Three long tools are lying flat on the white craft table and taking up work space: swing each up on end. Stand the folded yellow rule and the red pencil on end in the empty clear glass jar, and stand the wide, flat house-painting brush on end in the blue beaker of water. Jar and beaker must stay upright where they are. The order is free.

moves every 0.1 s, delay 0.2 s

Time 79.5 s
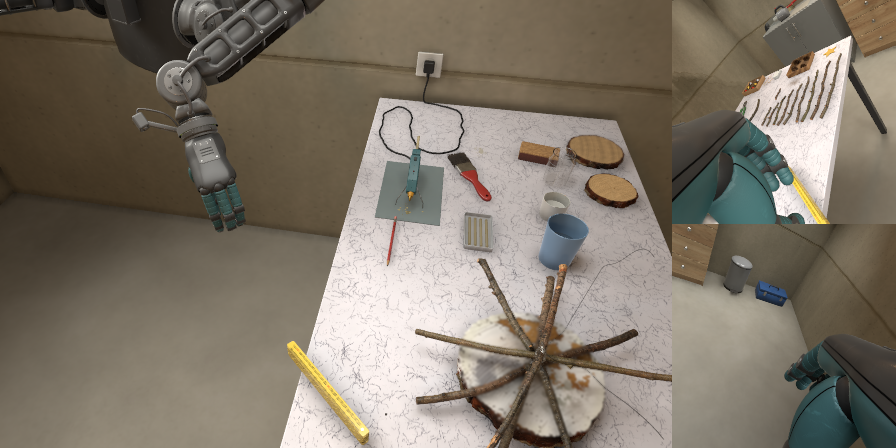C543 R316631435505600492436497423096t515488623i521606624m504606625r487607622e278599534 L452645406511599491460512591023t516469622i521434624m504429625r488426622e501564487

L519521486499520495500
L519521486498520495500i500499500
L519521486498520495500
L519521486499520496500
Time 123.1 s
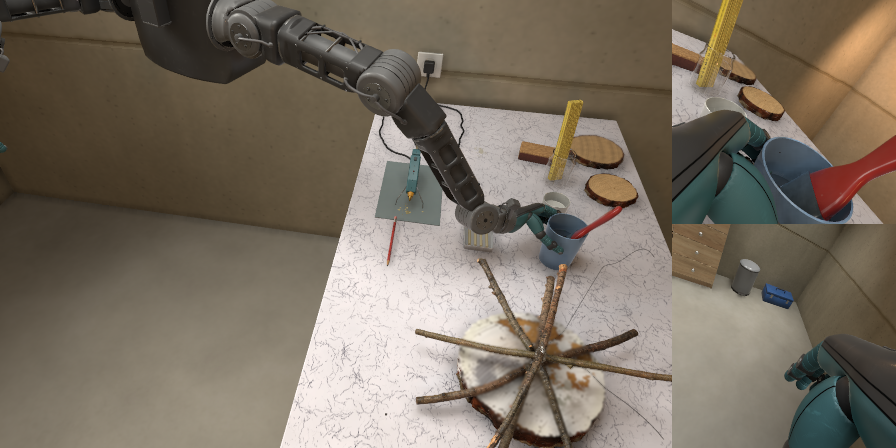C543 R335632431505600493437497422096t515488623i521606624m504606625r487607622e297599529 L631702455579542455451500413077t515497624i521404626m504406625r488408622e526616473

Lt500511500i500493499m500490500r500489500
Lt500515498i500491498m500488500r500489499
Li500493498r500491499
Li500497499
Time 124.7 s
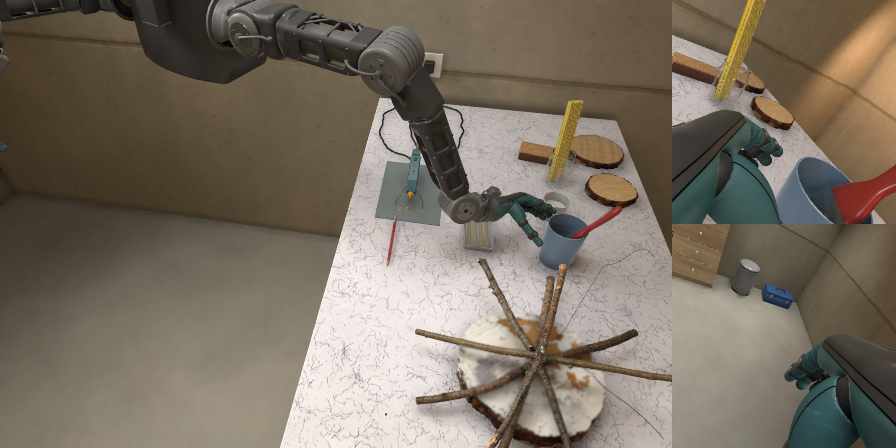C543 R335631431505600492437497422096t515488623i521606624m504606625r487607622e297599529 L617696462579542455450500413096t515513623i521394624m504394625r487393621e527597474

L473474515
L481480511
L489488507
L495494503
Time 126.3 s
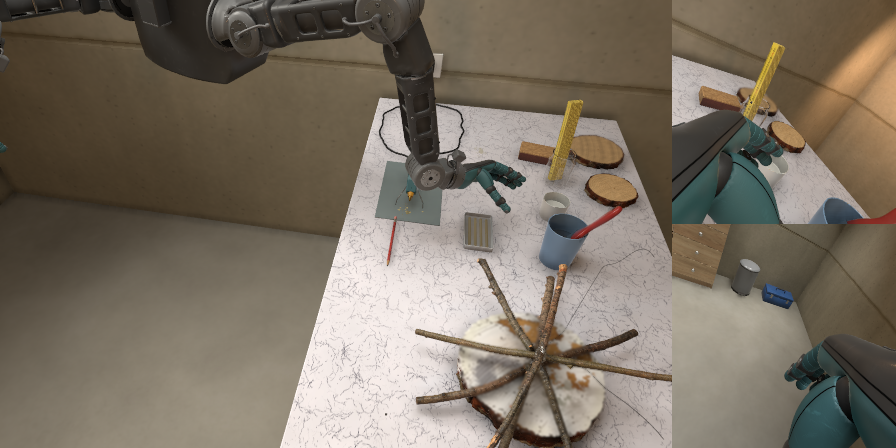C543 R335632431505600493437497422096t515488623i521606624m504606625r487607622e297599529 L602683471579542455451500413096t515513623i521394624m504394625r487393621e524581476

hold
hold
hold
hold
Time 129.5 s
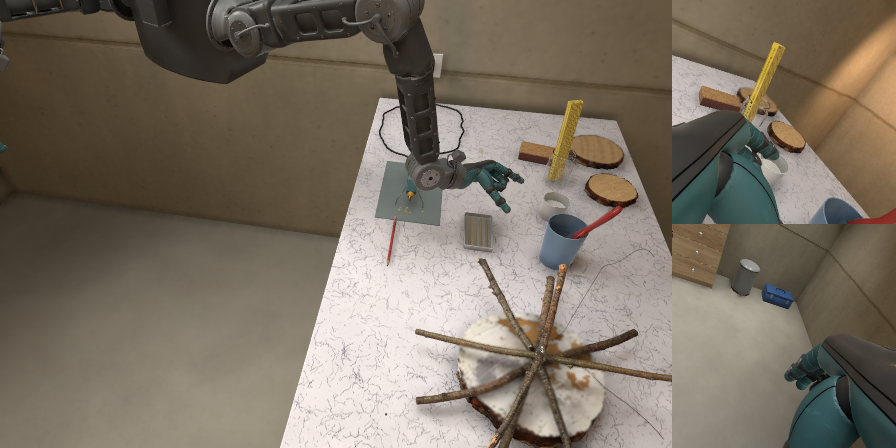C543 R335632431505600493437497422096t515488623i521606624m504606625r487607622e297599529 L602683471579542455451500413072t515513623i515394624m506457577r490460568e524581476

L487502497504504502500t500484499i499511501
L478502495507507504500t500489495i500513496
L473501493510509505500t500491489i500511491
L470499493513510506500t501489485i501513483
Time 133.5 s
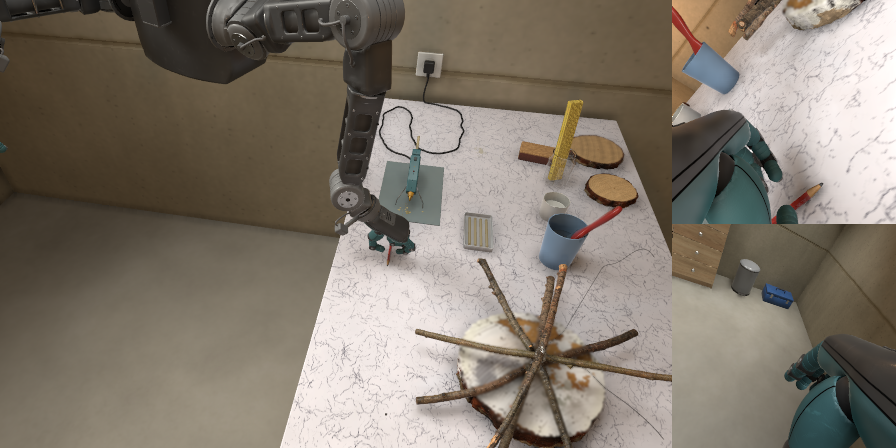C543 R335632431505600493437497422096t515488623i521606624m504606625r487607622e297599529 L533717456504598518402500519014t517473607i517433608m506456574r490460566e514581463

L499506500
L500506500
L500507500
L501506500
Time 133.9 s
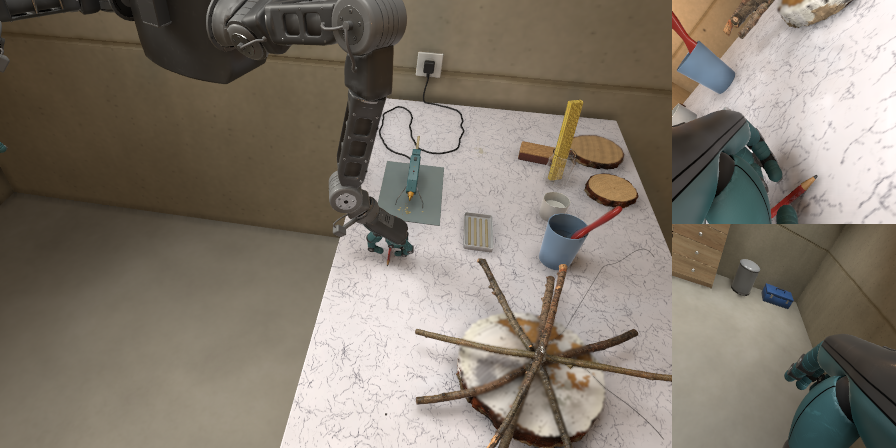C543 R335632431505600493437497422096t515488623i521606624m504606625r487607622e297599529 L532719457504598518402500521014t517473607i517433608m506456574r490460566e515583463

L500506500
L500506500
L500507501
L499500500
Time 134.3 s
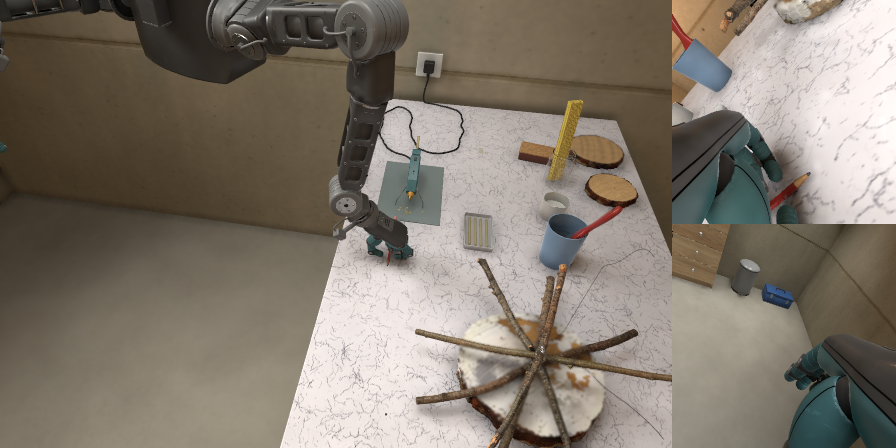C543 R335631431505600493437497422096t515488623i521606624m504606625r487607622e297599529 L532722457504598518402500521014t517473607i517433608m506456574r490460566e516586463

L499499500
hold
hold
L500500501
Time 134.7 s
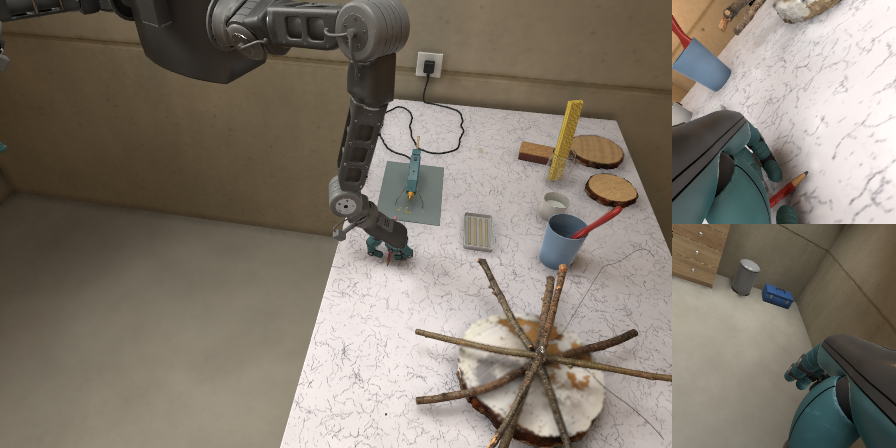C543 R335632431505600493437497422096t515488623i521606624m504606625r487607622e297599529 L532722457504598518402500521014t517473606i517433607m506456574r490460566e516586463

hold
Lt500495500i500504501
hold
Li501505500
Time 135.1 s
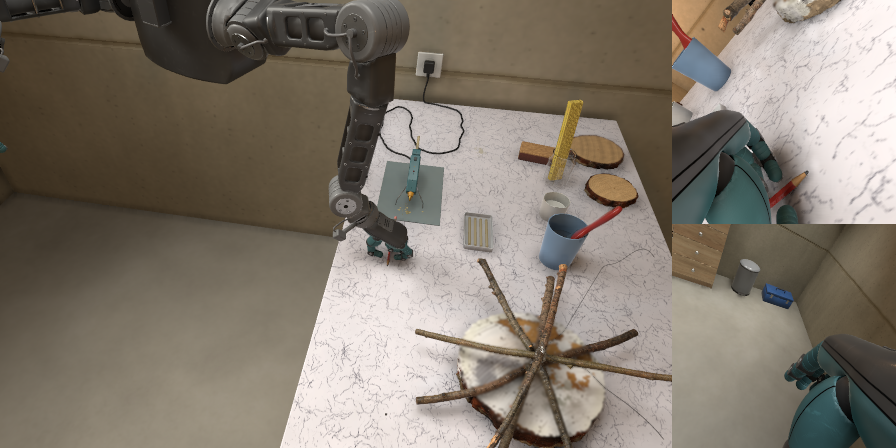C543 R335631431505600493437497422096t515488623i521606624m504606625r487607622e297599529 L532722457504598518402500521014t517473606i517433607m506456574r490460566e516586463

Li501505500
Lt501499500i501505500
Lt500498500i500505500
Lt500497500i500505500
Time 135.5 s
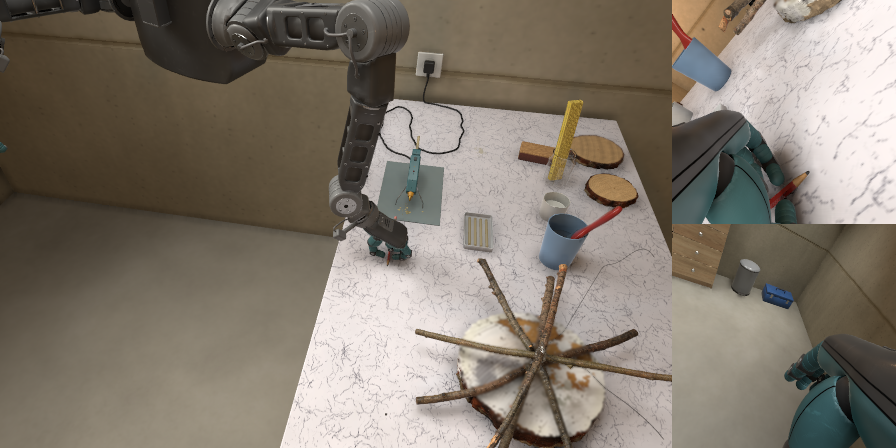C543 R335632431505600493437497422096t515488623i521606624m504606625r487607622e297599529 L533722457504598518402500521006t517468607i518438608m506456574r490460566e516586463

Lt500497500i500505500
Lt500497500i500505500
Lt500497500i500505500
Lt500501500i500501500
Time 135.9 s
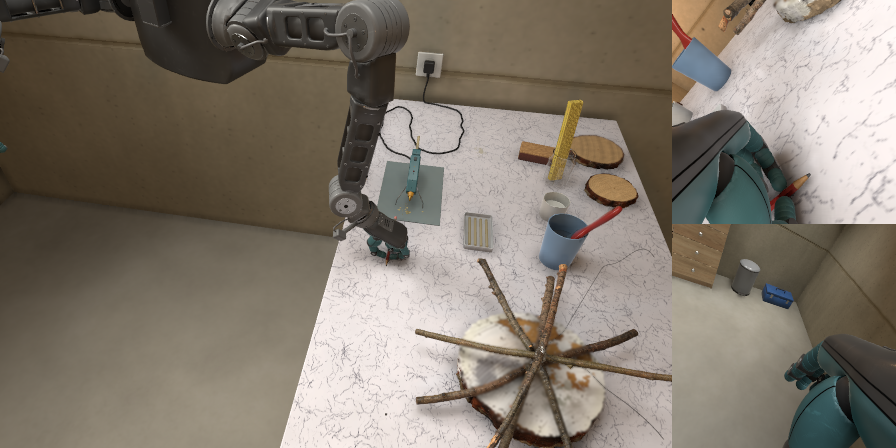C543 R335631431505600493437497422096t515488623i521606624m504606625r487607622e297599529 L533722457504598518402500521000t517465607i519445608m506456574r490460566e516586463

Lt500499498i500502498r500500499
L499500500t501497497i501503497m500500497r500500497
L500493500i501503498
L501483500t501496499i501504499m500500497r500500497
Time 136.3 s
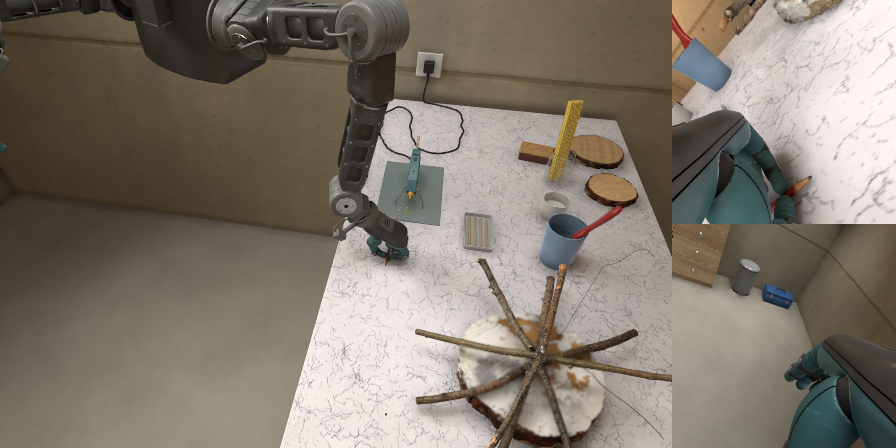C543 R335632431505600493437497422096t515488623i521606624m504606625r487607622e297599529 L533722457504598518402500521000t517465606i519447608m506456574r490460566e516586463

L502473501497498497500m500500497r500500497
L502466501494495495500t500498499i500502499m500500497r500500497
R500500501 L502463503490492492500m500500497r500499497
L503462504488491490500
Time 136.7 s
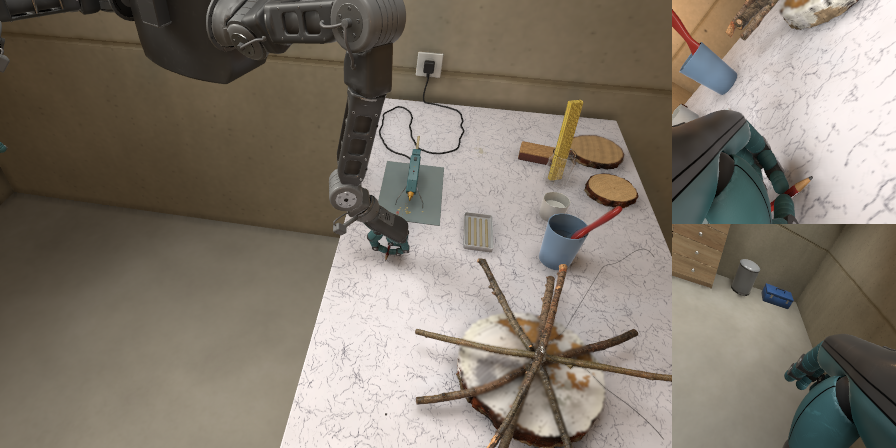C543 R335631431505600492437497422096t515488623i521606624m504606625r487607622e297599529 L533716457505598517402501520000t518464606i520447608m506456570r490460562e514580463

L504465506487490489500t500497499i500503498
L505467506487489489500m500500499r500499499
L506469506486489489500t501496499i501504498m500499498
L507470507486489489500t501495498m500499497r500499498
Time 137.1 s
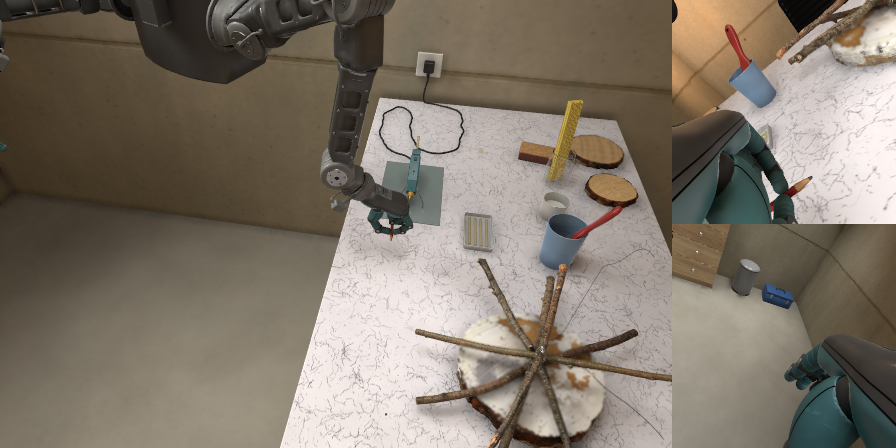C543 R335631432505600492437497422096t515488623i521606624m504606625r487607622e297599529 L534701458516599503401516507000t517464606i519447608m506456567r490459559e509569465

L508473507487490489500i501505497r500499498
L510474508487490489500t501494497i501506496m500500498r500499498
L510476508487490489500t501495498i501505497
L511477508486489489500t500497499i500503498
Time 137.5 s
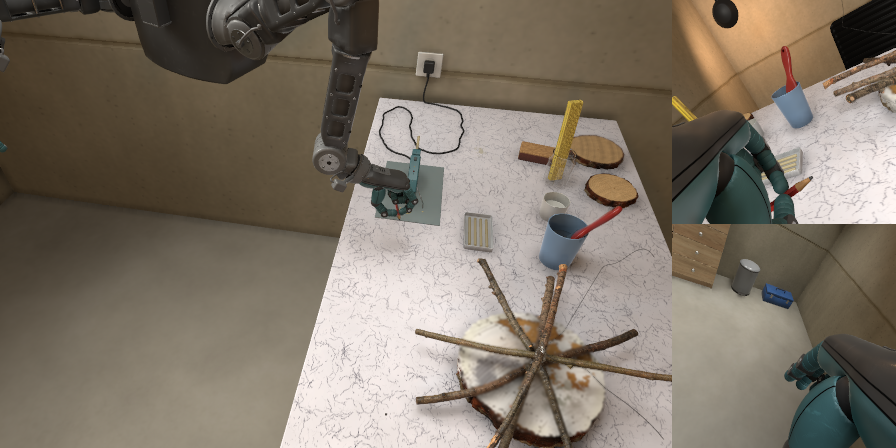C543 R335631432505600493437497422096t515488623i521606624m504606625r487607622e297599529 L538689460531594488405529488000t518464606i519447608m506455564r490457557e508563468

L511478508486489489500t500498499i500502498m500500501r500501501
L512479509486489489500m500500502r500501502
L512480509487490489500m500500503
L513481510487490490500
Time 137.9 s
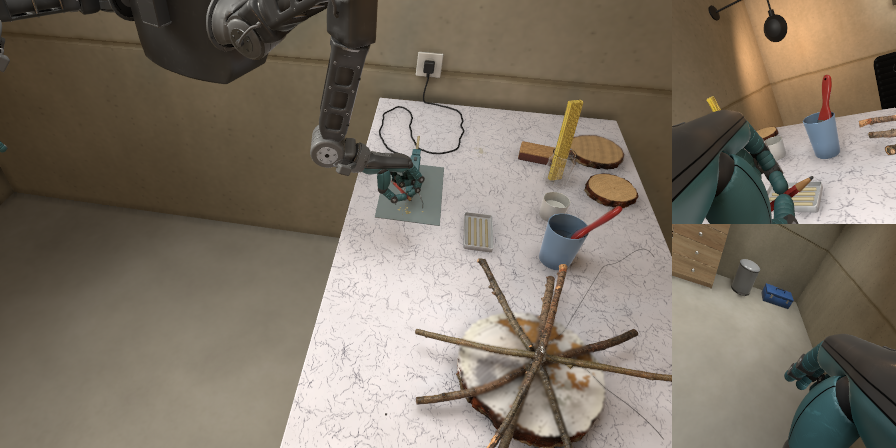C543 R335631432505600493437497422096t515488623i521606624m504606625r487607622e297599529 L543678463549584475415539465000t518464606i519447608m506455564r490457557e508561470

L513482510487490489500
L514483510487489489500
L514484509487489489500
L515484509486489489500
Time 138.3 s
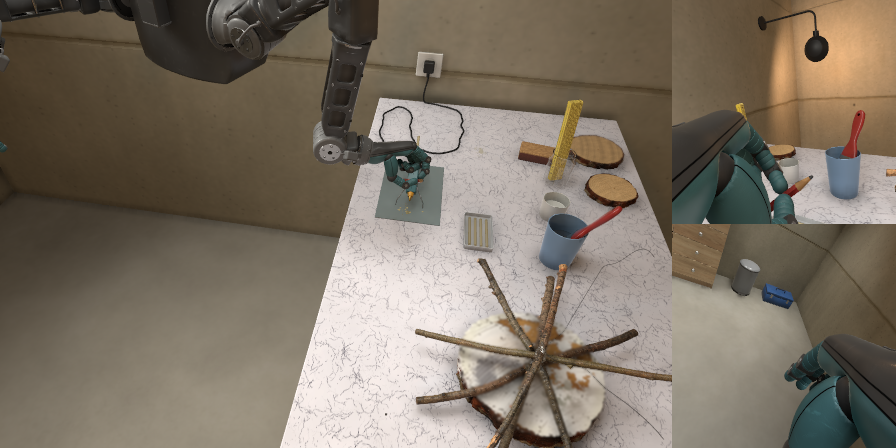C543 R335631432505600493437497422096t515488623i521606624m504606625r487607622e297599529 L548671466562572469425542449000t518464606i519447607m506455566r490458558e508561471

L516485510486490489500
L517486511486490489500
L518488511487489489500
L519489511487489489500
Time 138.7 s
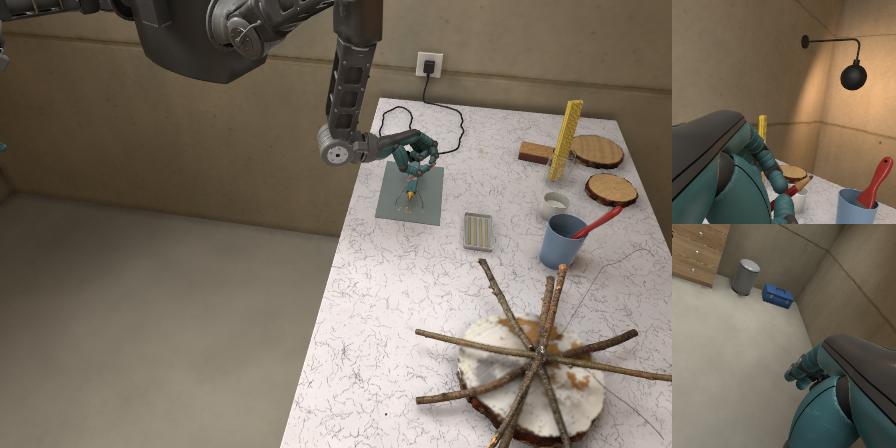C543 R335631432505600493437497422096t515488623i521606624m504606625r487607622e297599529 L556663471578554467442540429000t518464606i519447607m506455566r490458558e510562472

L519490511487489489500
L520490512487490489500
L520491512486490489500
L521491512486489489500
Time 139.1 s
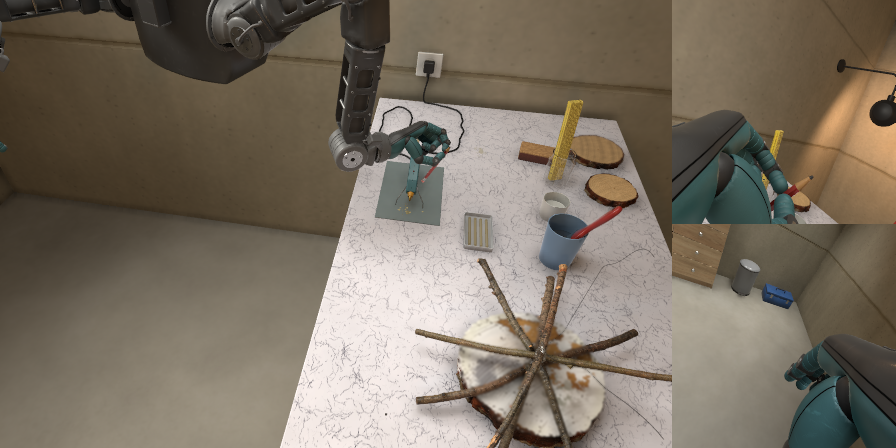C543 R335631432505600492437497422096t515488623i521606624m504606625r487607622e297599529 L564658475589535472460533414000t518464606i519447607m506455566r490458558e512564472

L522492512486489490500
L523492512487489490500
L524493513487490490500
L524494514487490489500
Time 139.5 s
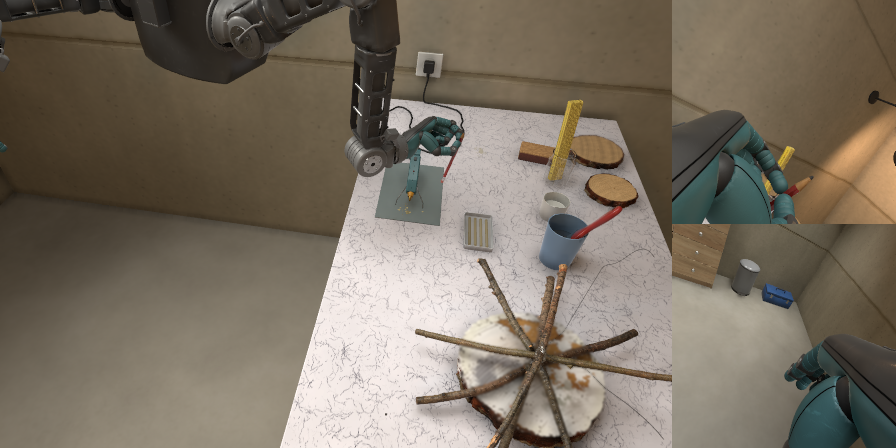C543 R335631432505600492437497422096t515488623i521606624m504606625r487607622e297599529 L573653481596517480477520405000t518464606i519447607m506455566r490458558e514566473

L526495515487489489500
L527497515486489489500
L530498514486490490500
L532501514487490490500
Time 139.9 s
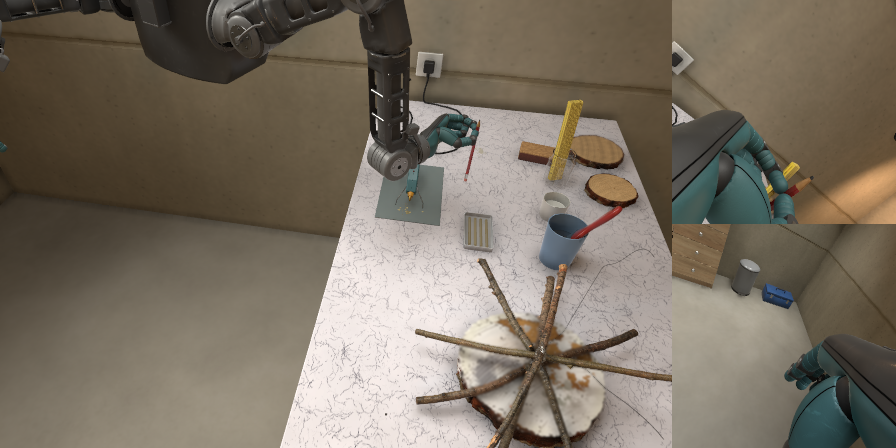C543 R335631432505600492437497422096t515488623i521606624m504606625r487607622e297599529 L582651486600502491491506401000t518464606i519447607m506455566r490458558e516568474

L533503513488490490500
L531506510489491492500m500501501r500501501
L527506507493495495500i501504498
L521505504497498498500
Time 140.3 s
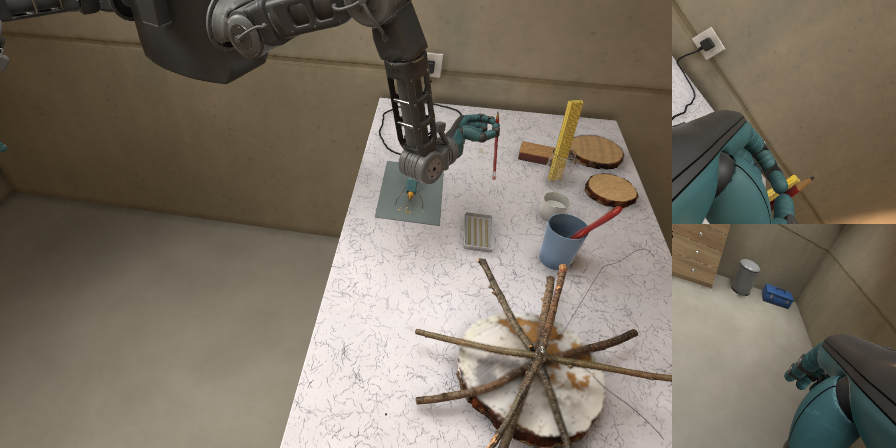C543 R335631432505600492437497422096t515488623i521606624m504606625r487607622e297599529 L594650492599487507505488401000t518464606i519447607m506455566r490458558e520574474

L512503503
Li500503498
hold
hold
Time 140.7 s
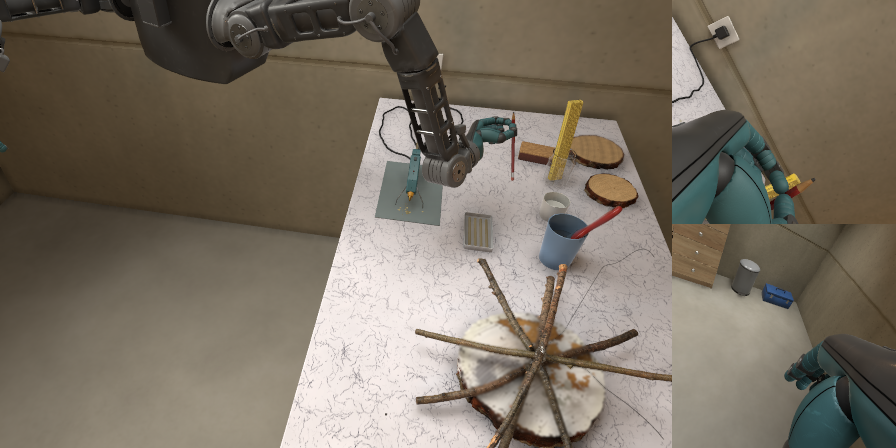C543 R335632432505600493437497422096t515488623i521606624m504606625r487607622e297599529 L603652494598483512509481402000t518464606i519447608m506456567r490459559e522579474

hold
R500500499 L500500499 B500501501
B498507511
B493518528
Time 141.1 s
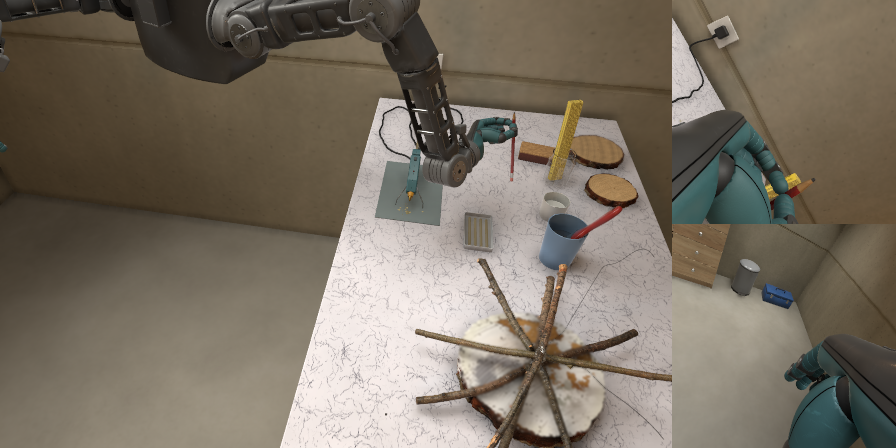C543 R335632432505600493437497422096t515488623i521606624m504606625r487607622e297599529 L603652494598483512509481402000t518464606i519447607m506456567r490459559e522579474

B488529547
B486537558
B487538559
B491532549
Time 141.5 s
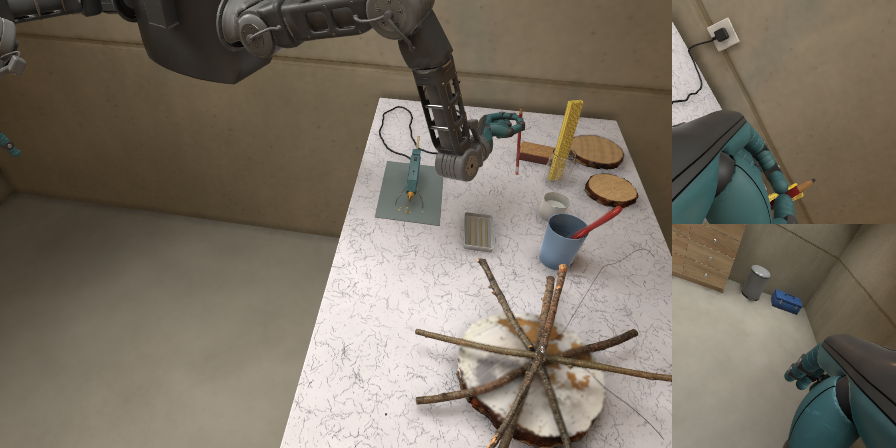C543 R355631423505600493444497417096t515488623i521606624m504606625r487607622e311599514 L616652509596483521518481403000t518464606i519447607m506456567r490459559e541579484

B495520530
hold
hold
hold
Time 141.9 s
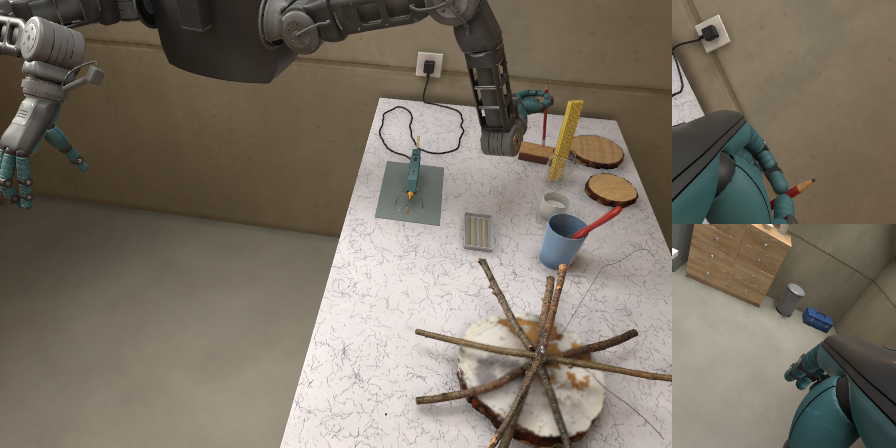C543 R383632414506600494454497411096t515488623i521606624m504606625r487607622e325599502 L633651530593483532528481406000t518464606i519447607m506456567r490459559e556579493

hold
hold
hold
hold
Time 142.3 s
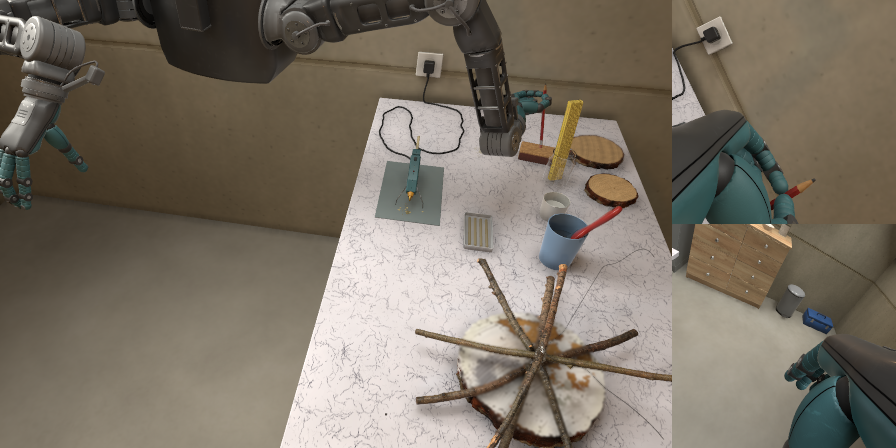C543 R382631414506600494454497411096t515488623i521606624m504606625r487607622e325599502 L632652530593483532529481406000t518464606i519447607m506456567r490459559e556579494

L507500504
L515500509
L521500513
L521501513500500499500
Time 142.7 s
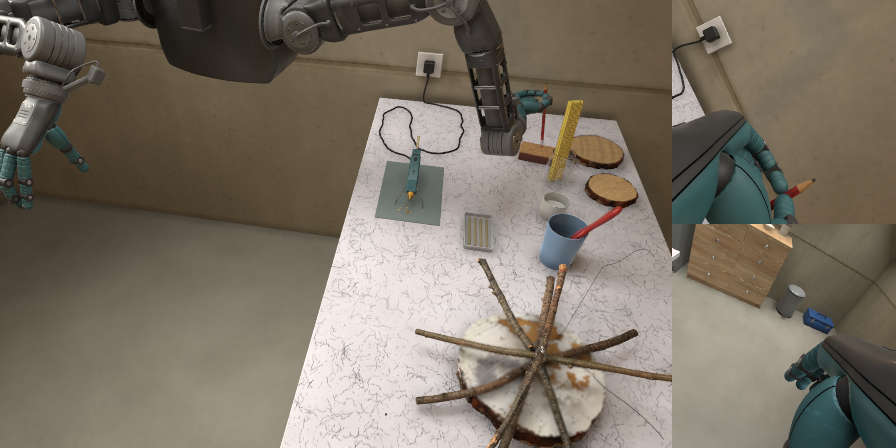C543 R382631414506600494454497411096t515488623i521606624m504606625r487607622e325599502 L633652531593483532529481406000t518464606i519447607m506456567r490459559e557580494

L521503513
L520506512500500498500
L514513507501499495500
L506520502501499493500
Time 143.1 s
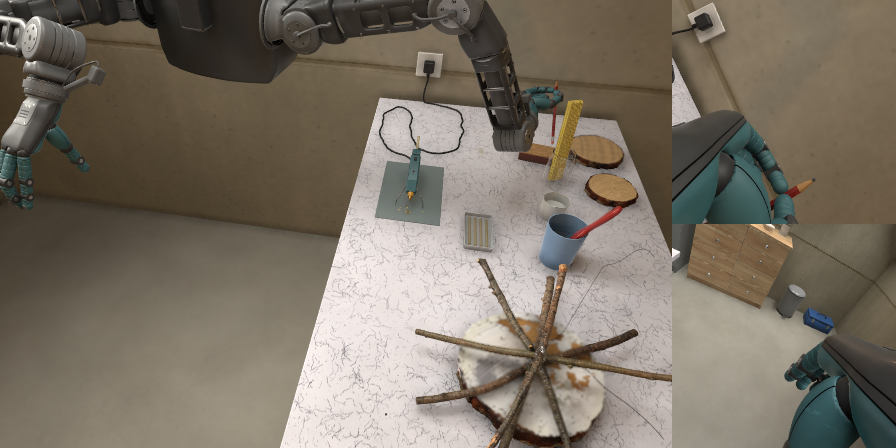C543 R382631414506600494454497411096t515488623i521606624m504606625r487607622e325599502 L642653536593482532529481406000t518464606i519447607m506456567r490459559e559586493

L501525498501499493500
L501525496501499495500
L504525496501499497500
L506525497
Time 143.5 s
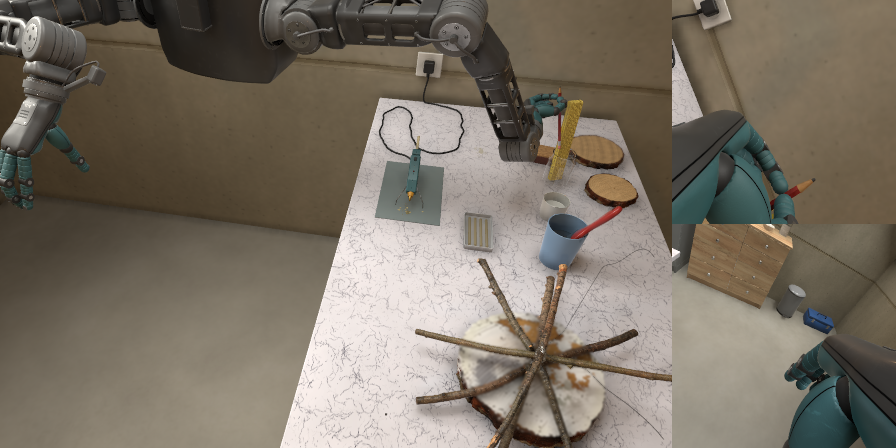C543 R382631414506600494454497411096t515488623i521606624m504606625r487607622e325599502 L645660537591473533528479406000t518464606i519447607m506456567r490459559e561599493

L507524498
L507524498
L508524497
L508524497
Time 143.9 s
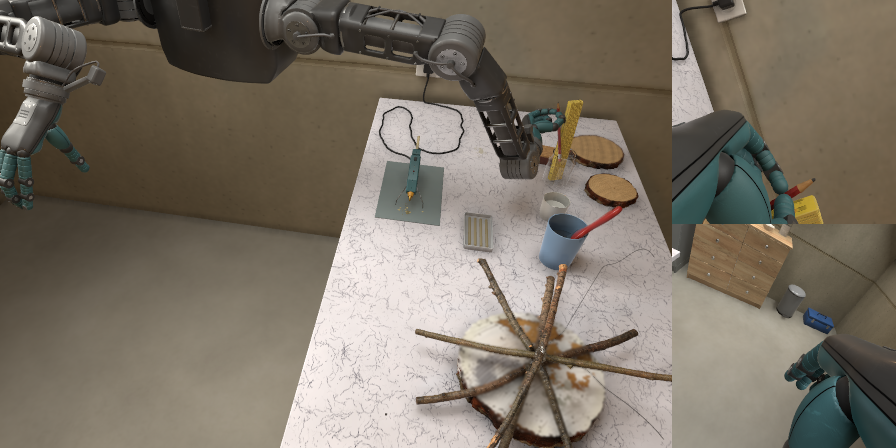C543 R382631414506600494454497411096t515488623i521606624m504606625r487607622e325599502 L647670536590472534529480406000t518464606i519447607m506456567r490459559e561611494

L507524497
L507524497
L507523498
L506520498
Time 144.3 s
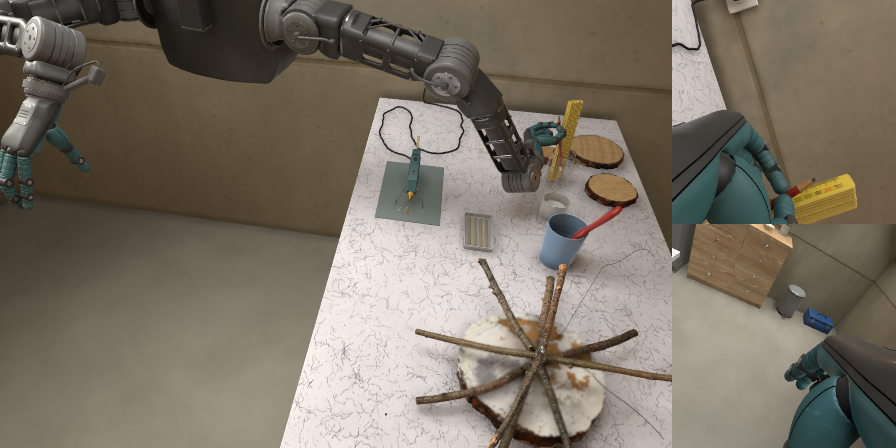C543 R382631414506600494454497411096t515488623i521606624m504606625r487607622e325599502 L650680535590472534529480406000t518464606i519447607m506456567r490459559e560624496

L504512499
hold
hold
Li501504498
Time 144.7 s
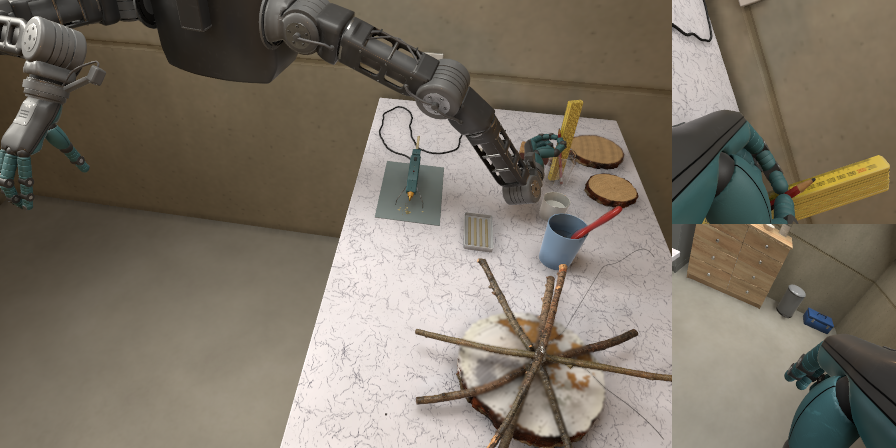C543 R382631414506600494454497411096t515488623i521606624m504606625r487607622e325599502 L652686534590472534529480406000t518464606i519447607m506456567r490459559e558632498

Lt500498500
Lt500499500i500502499
Lt500500499i500499500
Lt500502500i500497500
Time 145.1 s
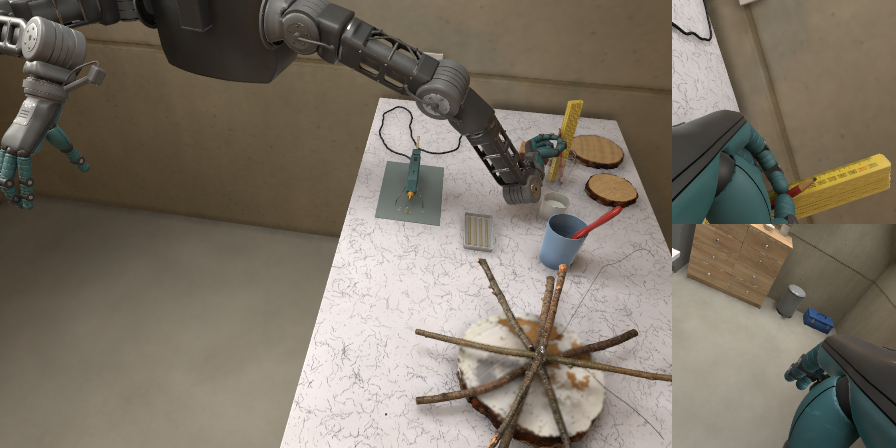C543 R382632414506600494454497411096t515488623i521606624m504606625r487607622e325599502 L652686534590472533529480406000t518464606i519448608m506456567r490459559e558632498

Lt500504500i500495499
Lt499510500i498488500m500500502r500500502
L500500500t499508502i498488500m500500504r500501504
Lt499504500m500500505r500501505
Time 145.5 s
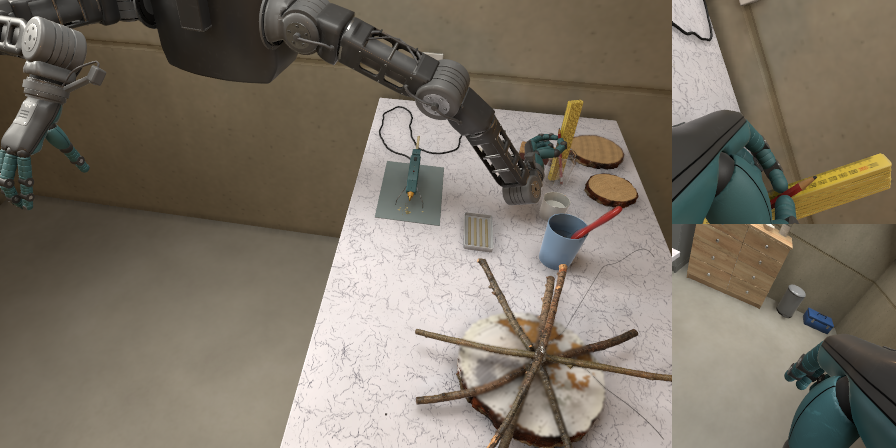C543 R382632414506600494454497411096t515488623i521606624m504606625r487607622e325599502 L652686534590472533528480406003t518468606i519443607m506456567r490459559e558632498

Lm500500504r500501504
Lm500500503
hold
L499500499r500500501
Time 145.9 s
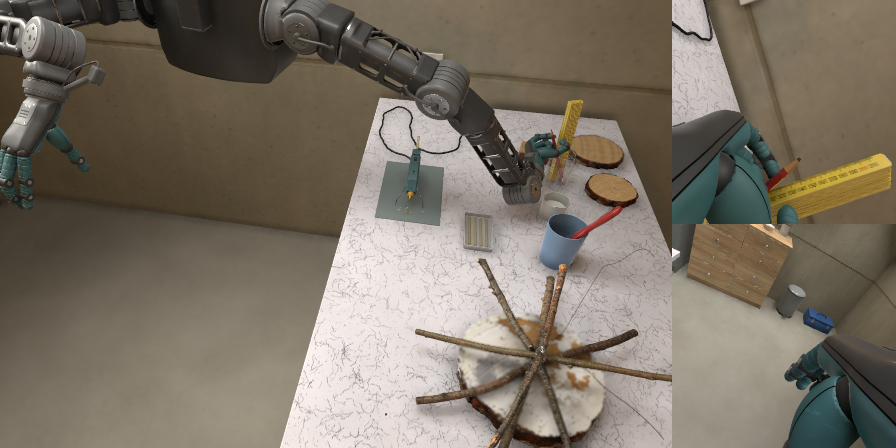C543 R382631414506600494454497411096t515488623i521606624m504606625r487607622e325599502 L652686534590472533528480406014t517474607i517433607m506457572r490460564e558632498

hold
L495499498
L489496496
L480490492
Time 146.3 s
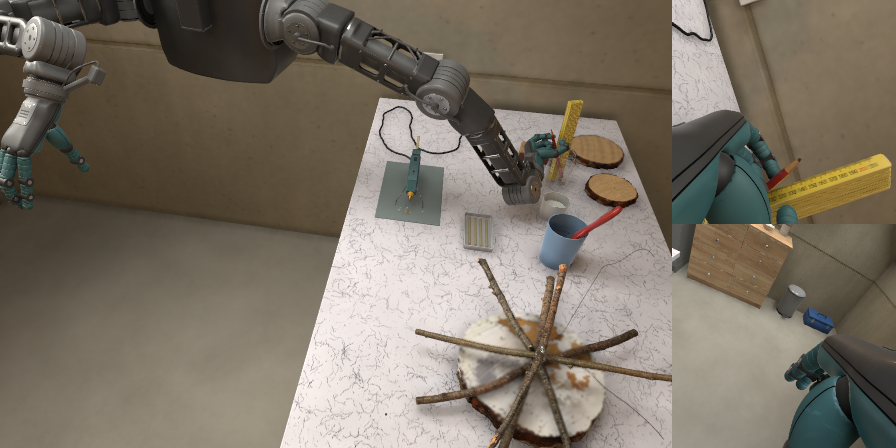C543 R382631414506600494454497411096t515488623i521606624m504606625r487607622e325599502 L652686534590472533528480406014t517473606i517433607m506457574r490460566e558631497

L471483488
L467473487
L467464487
L471455489
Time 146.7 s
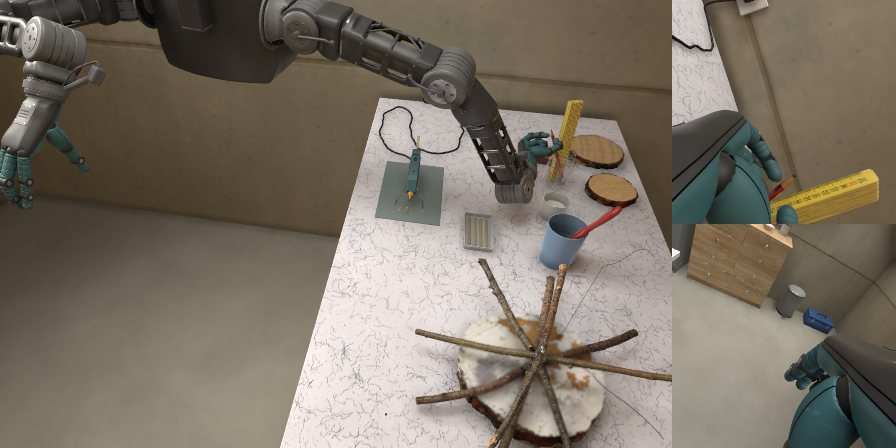C543 R382631414506600494454497411096t515488623i521606624m504606625r487607622e325599502 L643682530590472533528480406014t517473606i517433607m506457574r490460566e561616494

L476450490
L481447492e496444507
L484447494
L488449496
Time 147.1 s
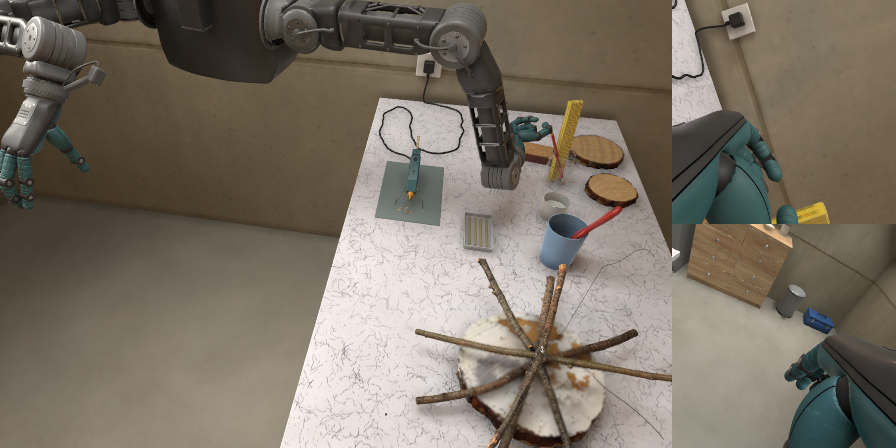C543 R382631414506600494454497411096t515488623i521606624m504606625r487607622e325599502 L632664526590473533528479406014t517473606i517433607m506457574r490460566e560592494

L492455497
L495464498
L496474499
L498484499
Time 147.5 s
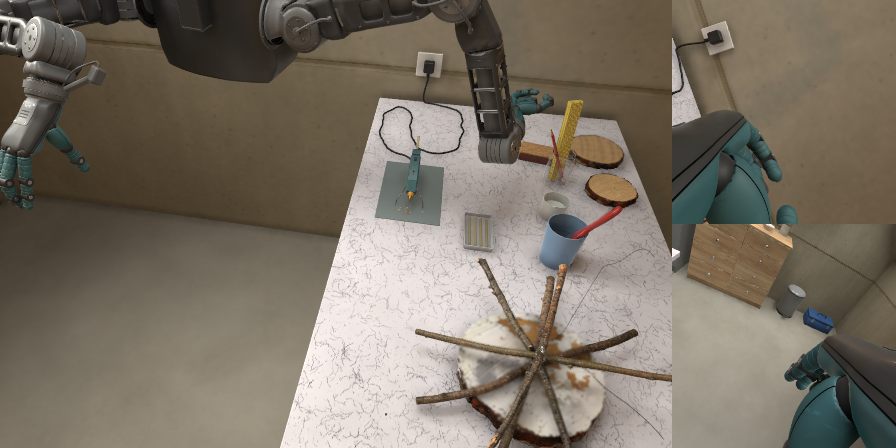C543 R382632414506600494454497411096t515488623i521606624m504606625r487607622e325599502 L627645524590472533528480406014t517473606i517433607m506457574r490460566e556575497

hold
L500498500
hold
hold
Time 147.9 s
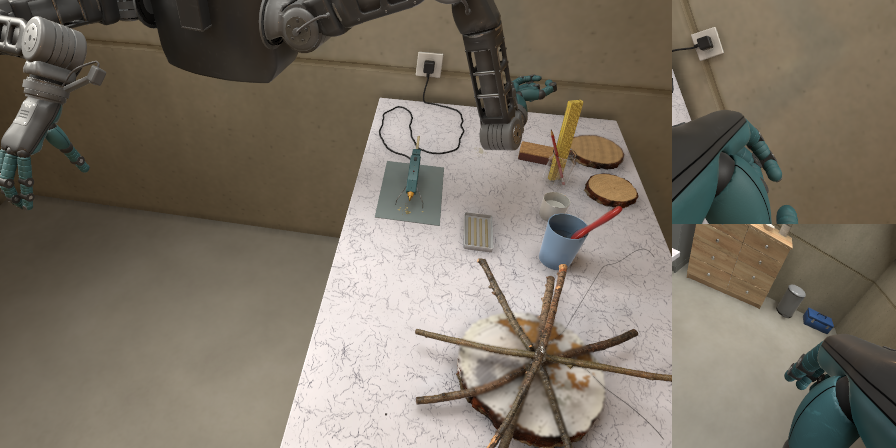C543 R382631414506600494454497411096t515488623i521606624m504606625r487607622e325599502 L626639524590472534529480406014t517473606i517433607m506457574r490460566e555571498

hold
hold
hold
hold
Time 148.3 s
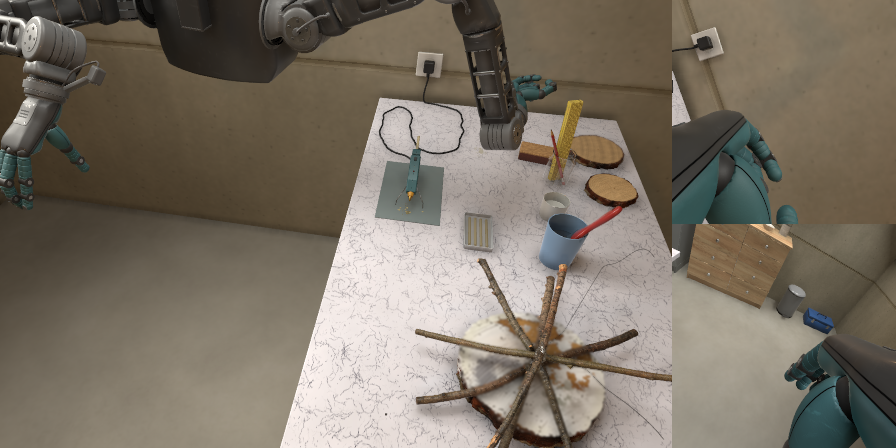C543 R382631414506600494454497411096t515488623i521606624m504606625r487607622e325599502 L626639524590472534529480406014t517473606i517433607m506457574r490460566e555571498

hold
hold
hold
hold
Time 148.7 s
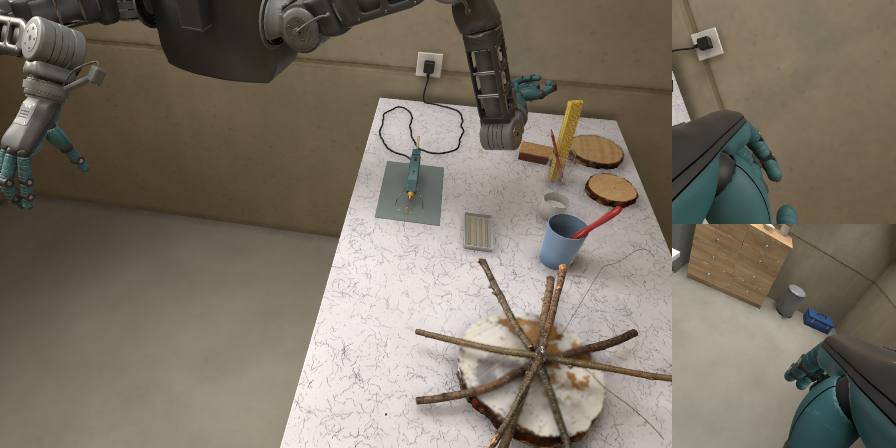C543 R382631414506600494454497411096t515488623i521606624m504606625r487607622e325599502 L626639524590472534529480406014t517473606i517433607m506457574r490460566e555572497

hold
hold
hold
hold
